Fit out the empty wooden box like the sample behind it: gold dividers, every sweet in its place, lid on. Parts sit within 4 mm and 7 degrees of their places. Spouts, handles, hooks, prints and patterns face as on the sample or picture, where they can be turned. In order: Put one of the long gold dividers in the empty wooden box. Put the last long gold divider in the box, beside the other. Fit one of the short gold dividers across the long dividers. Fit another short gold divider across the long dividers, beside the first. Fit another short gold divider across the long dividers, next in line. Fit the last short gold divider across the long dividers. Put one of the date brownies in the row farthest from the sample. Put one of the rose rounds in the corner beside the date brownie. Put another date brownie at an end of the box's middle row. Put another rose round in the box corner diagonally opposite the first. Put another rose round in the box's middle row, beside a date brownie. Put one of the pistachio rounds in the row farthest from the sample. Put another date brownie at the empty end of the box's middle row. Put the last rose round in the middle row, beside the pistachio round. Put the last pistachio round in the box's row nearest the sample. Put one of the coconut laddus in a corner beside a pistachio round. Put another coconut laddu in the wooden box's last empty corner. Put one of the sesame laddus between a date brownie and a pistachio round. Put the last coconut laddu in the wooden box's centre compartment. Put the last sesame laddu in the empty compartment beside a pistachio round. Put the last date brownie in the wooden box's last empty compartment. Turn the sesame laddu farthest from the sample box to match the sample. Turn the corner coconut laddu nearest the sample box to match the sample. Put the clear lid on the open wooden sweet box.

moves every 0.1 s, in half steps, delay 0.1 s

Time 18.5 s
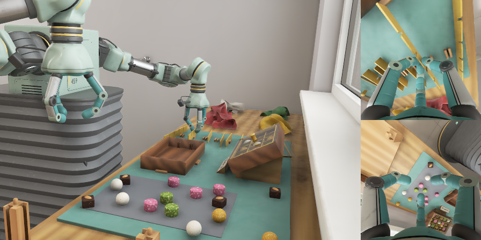C513 R445540413501600501523499597044t500470632i526515632m474515632e383503387 L518579568501600499404501529002t500510647i508494645m493495647e491532630

L469446382500492500500e558458399
L467470374500492500500e551474391
L466488372501492502500e543490385
L466494372500492500500e537490377
L466496372500492500500e528494377
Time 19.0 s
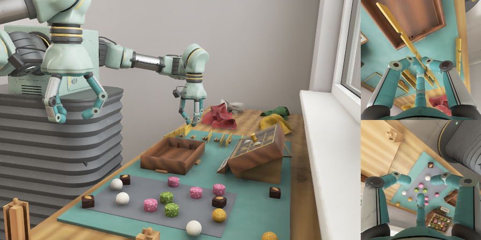C513 R445540413500600501523499597044t500470632i526515632m474515632e383503387 L512570542500600500403500524002t500510647i508494645m493495647e502525607

L467498374498492501500e520496377
L470498384498492501500e512496386
L474500399498492501500e505498398
L479504423e500504423
L486510446e497510440
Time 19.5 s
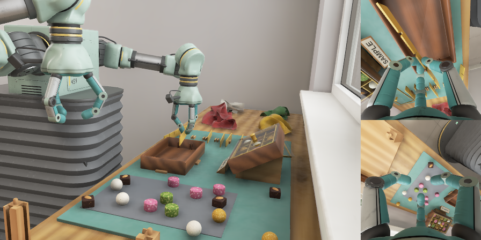C513 R445540413501600501523499597044t500470632i526515632m474515632e383503387 L506571516500600500402500518002t500510647i508494645m493495647e505524583

L490518472499498498500e496518464
L495522489
L498522499
L499518502498500501500t500493497i498504498m504506497
L499512502
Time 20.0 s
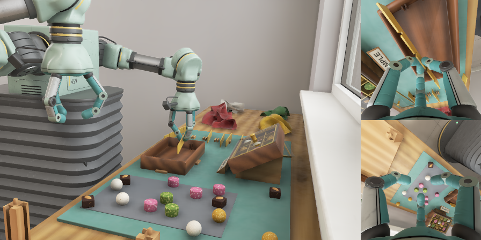C513 R445540413501600501523499597044t500470632i526515632m474515632e383503387 L505575510500600500401500516002t500510647i508494645m493495647e505528579

L499506502
hold
hold
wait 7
L499498504m503505498
hold
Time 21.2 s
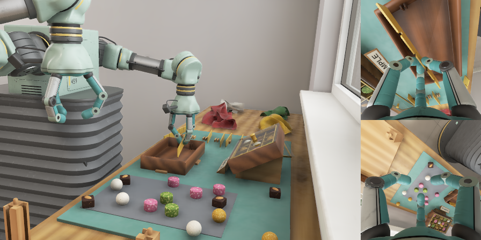C513 R445540413501600501523499597044t500470632i526515632m474515632e383503387 L505577510500600500401500516002t500509647i508494645m493495647e504529580

hold
hold
L497500505503502503500
L497502505504504507500
L497506505
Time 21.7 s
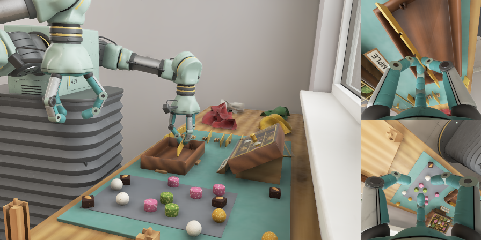C513 R445540413501600501523499597044t500470632i526515632m474515632e383503387 L505577511499600501401499517003t500509647i508494645m493495647e504529580

L497510503501504504500
L499512502502510501500
L498510501502518499500
L498508501504522499500
L498506501504522499500e495516485
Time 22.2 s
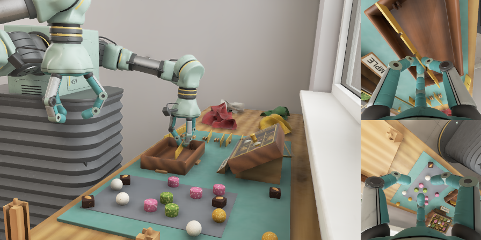C513 R445540413501600501523499597044t500470632i526515632m474515632e383503387 L505580511497600503403496525003t500509647i508494645m493495647e504530579

L501504502504516499500
L502504501502510499500i499503499m503506497
L501502502
L497502503
L493500504
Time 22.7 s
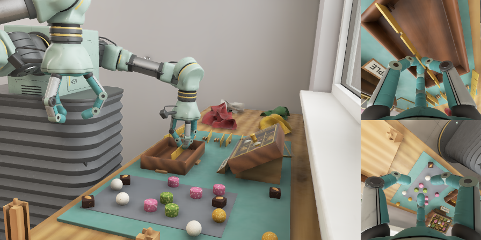C513 R445540413501600501523499597044t500470632i526515632m474515632e383503387 L505581511497600505406496534003t500509647i508494645m493495647e504532577

L493500504
L497500503
L500502500498500501500
L502504499
L502504499
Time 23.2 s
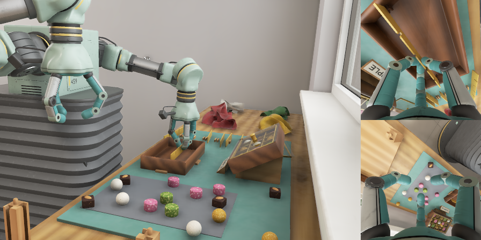C513 R445540413501600501523499597044t500470632i526515632m474515632e383503387 L504581511497600505406496534002t500509647i508494645m493495647e503533577

L501504502498500501500
L497500503
hold
L495500504
L497500503498500499500
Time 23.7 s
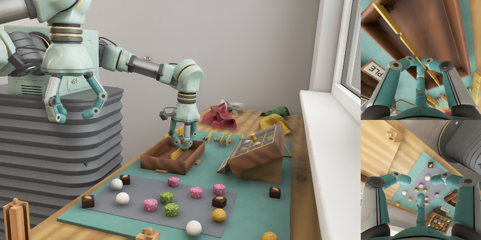C513 R445540413501600501523499597044t500470632i526515632m474515632e383503387 L505582511497600504406496533003t500509647i508494645m493495647e503534578

L499502502
L501500502498500501500
hold
hold
hold
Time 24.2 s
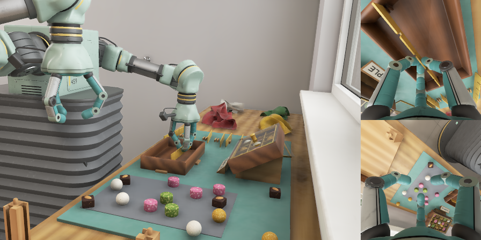C513 R445540413501600501523499597044t500470632i526515632m474515632e383503387 L505583511497600503406496534003t500509647i508494645m493495647e503535578

L499498502
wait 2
L498490501506500500500
L499482498513502500500
L499480498513502500500
L499486502
L497492503504502501500
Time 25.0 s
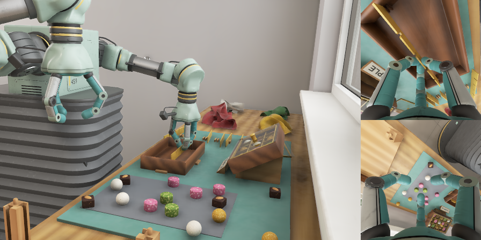C513 R445540413501600501523499597044t500470632i526515632m474515632e383503387 L505581510496600509406494534003t500509647i508494645m493495647e504530575

L499496504504500499500
L501500502504500499500
L501502502
hold
L497502503
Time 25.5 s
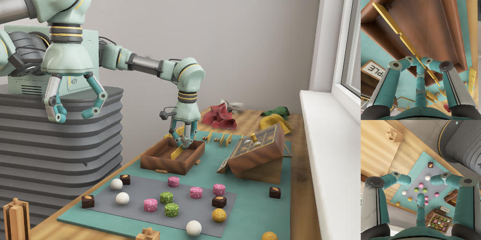C513 R445540413501600501523499597044t500470632i526515632m474515632e383503387 L505581510497599511406493534003t500509647i508494645m493495647e504529574

L495500504
L493500506
L497500503
L500502500
L502502499498500501500
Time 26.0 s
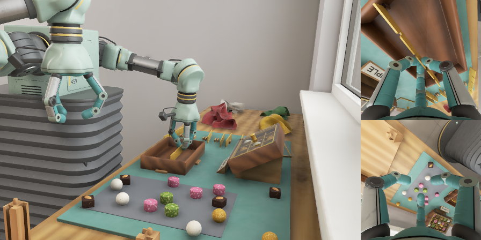C513 R445540413501600501523499597044t500470632i526515632m474515632e383503387 L504582511497599511406493534003t500509647i508494645m493495647e504530574

L502502499
hold
L497500503
hold
L495500504498500501500
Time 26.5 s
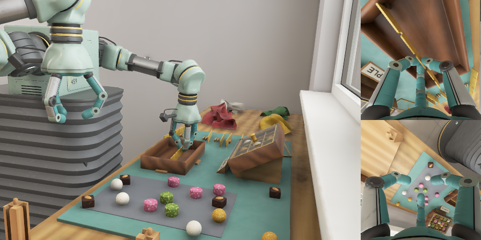C513 R445540413501600501523499597044t500470632i526515632m474515632e383503387 L505582510496599510406493534003t500509647i508494645m493495647e504531574

L497500503
L501502502
L501500502498500501500
L501500502
hold
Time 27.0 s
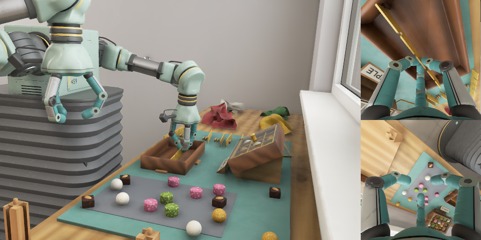C513 R445540413501600501523499597044t500470632i526515632m474515632e383503387 L505583510496599509406493534003t500509647i508494645m493495647e503532575

hold
hold
L500486506484502501500e497522526
L498476509471504502500e495534547
L498476509473504502500e495532545
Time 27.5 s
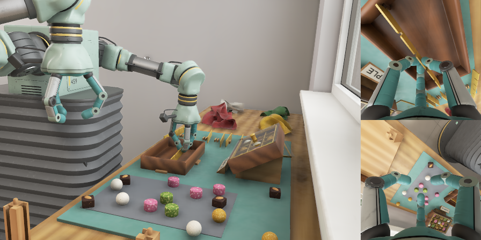C513 R445540413501600501523499597044t500470632i526515632m474515632e383503387 L505582510495600505407494535003t500509647i508494646m493495647e503534579

L497484505486504502500
L496492501498502499500
L497498497504502499500
L499500498
L502502501
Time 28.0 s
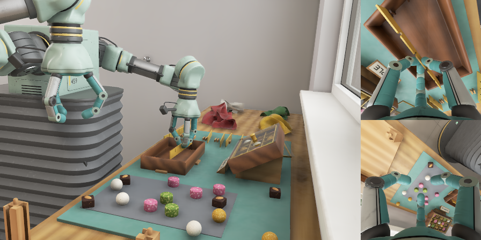C513 R445540413501600501523499597044t500470632i526515632m474515632e383503387 L505580510495600497407497538003t500509647i508494646m493495647e503535581

L499502504
L497502505
L493500504
L493500504
L496500501i498504499m503504498
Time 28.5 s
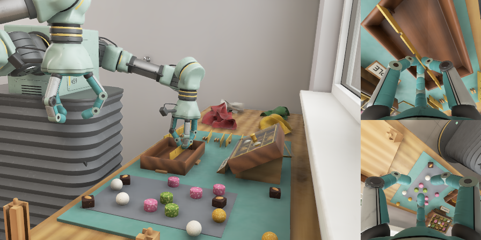C513 R445540413501600501523499597044t500470632i526515632m474515632e383503387 L504581511495600498407497538003t500509647i508494646m493495647e503536581

L500502500
L502502499498500501500
L502502499
hold
L497504503
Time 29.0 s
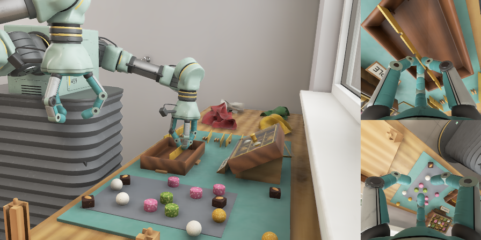C513 R445540413501600501523499597044t500470632i526515632m474515632e383503387 L505581510495600497407497538002t500509647i508494646m493495647e503536581

L495504504
L495504504498500501500
L497506503
L499508504
L501508504498500501500
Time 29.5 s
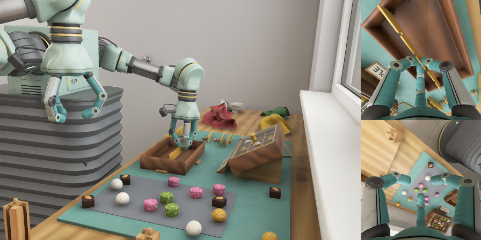C513 R445540413501600501523499597044t500470632i526515632m474515632e383503387 L504582510495600496407497538002t500509647i508494646m493495647e502537581

hold
hold
hold
hold
L499496502
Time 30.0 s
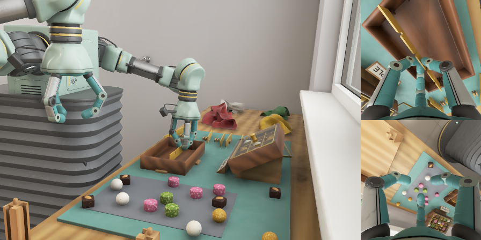C513 R445540413501600501523499597044t500470632i526515632m474515632e383503387 L505582510495600495407497538002t500509647i508494646m493495646e502537582

L499488502
L499482502500498500500
L497478503498494501500
L497478505498490501500
L497482505498484501500
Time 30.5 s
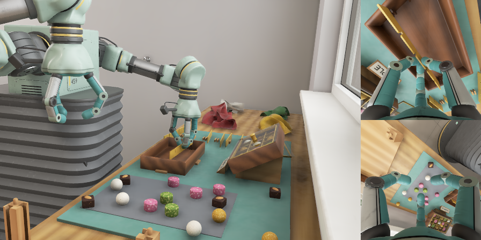C513 R445540413500600501523499597044t500470632i526515632m474515632e383503387 L505579510495600495407497536003t500509647i508494646m493495647e503535582

L499488504498480501500e501498502
L499494504499478502500
L499498504499484502500
L499498504500490500500
L499498502500494500500
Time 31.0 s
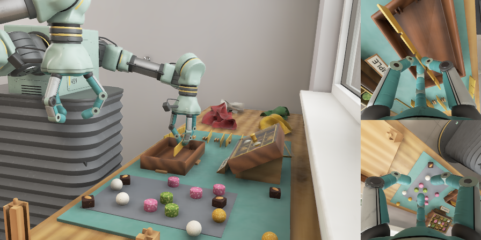C513 R445540413501600501523499597044t500470632i526515632m474515632e383503387 L504578511494600494403496524003t500509647i508494646m493495647e503534583

hold
hold
hold
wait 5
L499496502i498505498
L499496502501500498500
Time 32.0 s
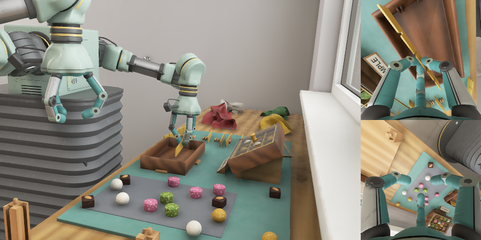C513 R445540413501600501523499597044t500470632i526515632m474515632e383503387 L505578511494600494402496521003t500509647i508494646m493495647e503534583

hold
L498496501503498497500
L498496501503498497500
L498496501505498496500
hold
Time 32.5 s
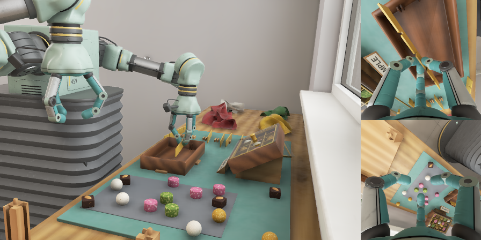C513 R445540413501600501523499597044t500470632i526515632m474515632e383503387 L505578511496600496402497520003t500509647i508495646m493495647e504532582

hold
L496498501
hold
L496498501499500498500
L499498502
hold
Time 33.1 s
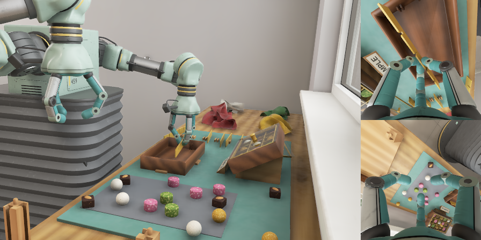C513 R445540413501600501523499597044t500470632i526515632m474515632e383503387 L504578511497600497402498520003t500509647i508495646m493495647e504531582

hold
hold
L499498502502496501500
L498500501504494501500
L500502500
L498506501502500501500
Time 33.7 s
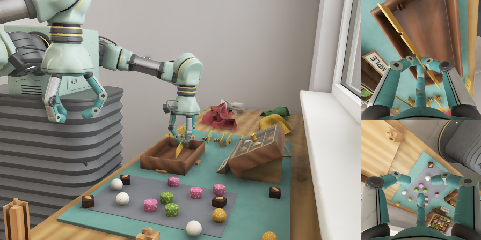C513 R445540413501600501523499597044t500470632i526515632m474515632e383503387 L504578511497600498402498518003t500509647i508495646m493495647e504531581

L499508502502508499500
L499508502502516499500
L499506502502522499500
L498506501504522499500
L500506500502518499500
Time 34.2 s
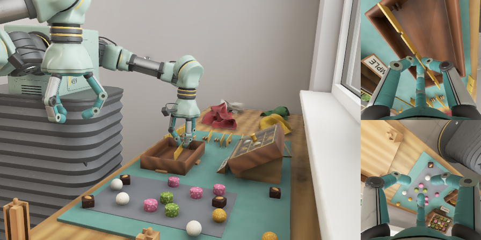C513 R445540413501600501523499597044t500470632i526515632m474515632e383503387 L505580511497600500403497525003t500509647i508495646m493495647e504532580

L502504501502510499500
L501502502
L497500503
L495500504e497512497
L493500504
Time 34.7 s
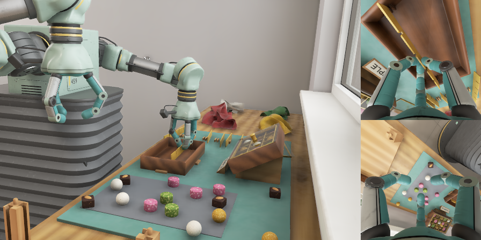C513 R445540413501600501523499597044t500470632i526515632m474515632e383503387 L505581510497600502406497533003t500509647i508495646m493495647e503533579

L497502503
L500502500
L502502499498500501500
L502500499
L500500500
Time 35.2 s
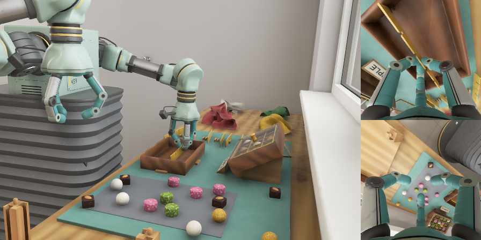C513 R445540413501600501523499597044t500470632i526515632m474515632e383503387 L505582510497600501406497533003t500509647i508495646m493495647e503535579

L497500503
L495500504498500499500
L495500504
L497502503498500501500
L501502504498500501500
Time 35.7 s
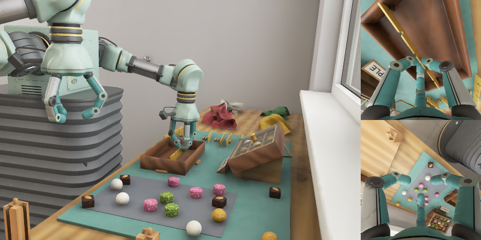C513 R445540413501600501523499597044t500470632i526515632m474515632e383503387 L504583510498600500406498533003t500509647i508495646m493495647e503536579

hold
L501498502498500501500
hold
hold
L499498502
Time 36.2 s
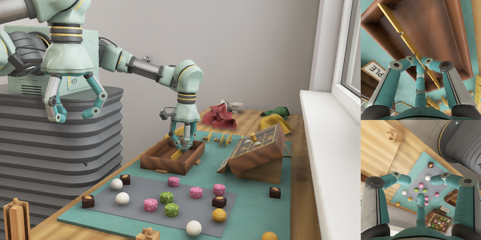C513 R445540413501600501523499597044t500470632i526515632m474515632e383503387 L505583510497600499406497533003t500509647i508495646m493495647e503537580

hold
hold
L499504502
L499510502
L499514502
L499516502
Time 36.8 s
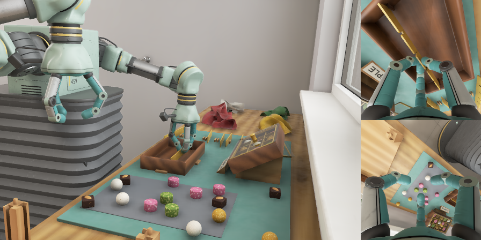C513 R445540413501600501523499597044t500470632i526515632m474515632e383503387 L505585510497600499406497533003t500509647i508495646m493495647e502538580

L499512502
L499508502t500494497i499503498m502504498
Lt500498499i500501499m501501499
Lt500501500i501500500m499500500
Lt500502500i502499500m498499500
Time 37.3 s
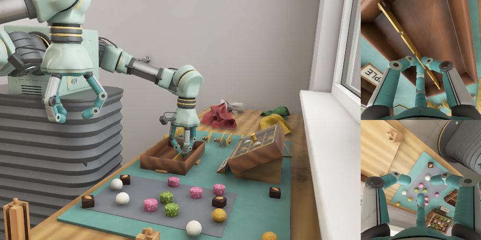C513 R445540413501600501523499597044t500470632i526515632m474515632e383503387 L505587510497600499406497533004t500510647i509494646m493494647e502540580

Lt500503500i503498500m497498500
Lt500504499i504498500m496498500
L499498502
Lt500502500i501500501m497499500
L499496502t500504500i503499501m495498500
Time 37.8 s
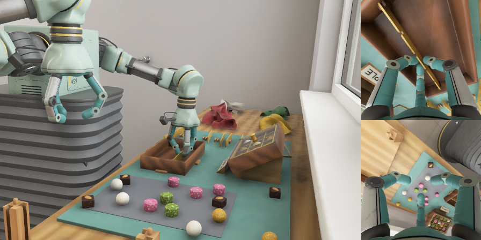C513 R445540413501600501523499597044t500470632i526515632m474515632e383503387 L505587510497600499406497533013t500515646i512492646m489492647e502540580

L499486502i503499501
L499474504m496499500
L500458513i502499500
L500450527e510466520
L497458555500502500500e508474548
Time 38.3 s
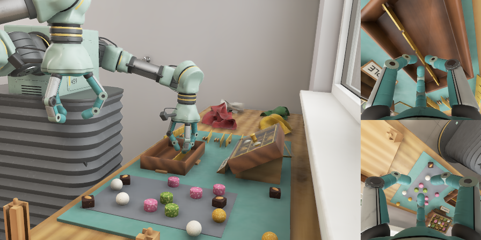C513 R445540413501600501523499597044t500470632i526515632m474515632e383503387 L505581512497600499406497533020t500518646i515491647m484491647e503535582

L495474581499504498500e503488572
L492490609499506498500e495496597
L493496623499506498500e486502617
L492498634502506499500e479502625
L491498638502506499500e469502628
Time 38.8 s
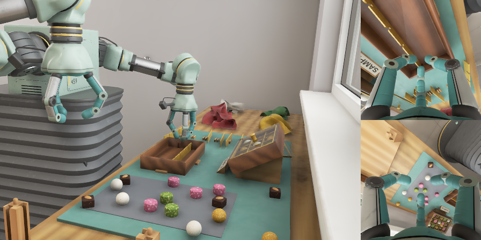C513 R445539413501600501523499597044t500470632i526515632m474515632e383503387 L503578534498600499407499536021t500518646i516491647m484491647e501533604

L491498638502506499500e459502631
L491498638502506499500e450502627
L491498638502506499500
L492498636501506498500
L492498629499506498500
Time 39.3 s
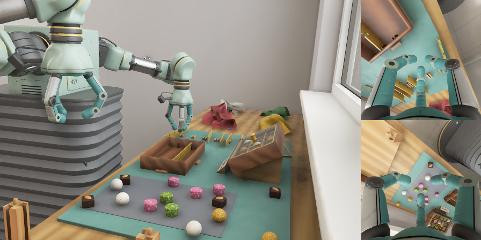C513 R445540413501600501523499597044t500470632i526515632m474515632e383503387 L501578564499600500409500541021t500518646i516491647m484491647e489533632

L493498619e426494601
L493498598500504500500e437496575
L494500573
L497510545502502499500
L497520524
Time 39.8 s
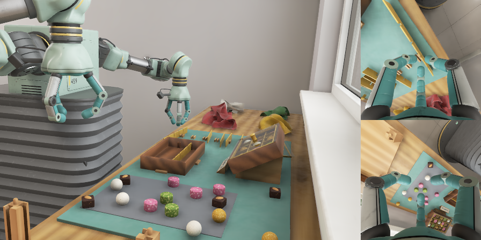C513 R445539413501600501523499597044t500470632i526515632m474515632e383503387 L500579584500600499410500543021t500518646i516491647m484491647e476532649

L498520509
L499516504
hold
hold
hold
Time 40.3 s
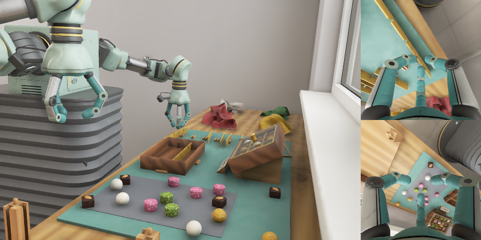C513 R445540413501600501523499597044t500470632i526515632m474515632e383503387 L500582585500600500410500543021t500518646i516491647m484491647e474534650

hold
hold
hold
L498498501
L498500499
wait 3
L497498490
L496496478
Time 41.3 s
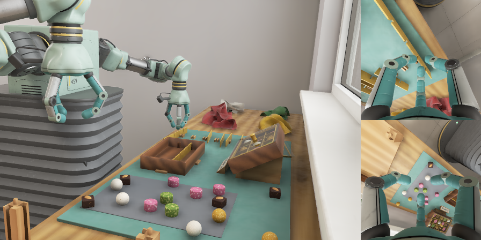C513 R445540413501600501523499597044t500470632i526515632m474515632e383503387 L500583584500600500410500543021t500518646i516491647m484491647e475534649

L496496466
L496496459
L497498468
hold
L498498494
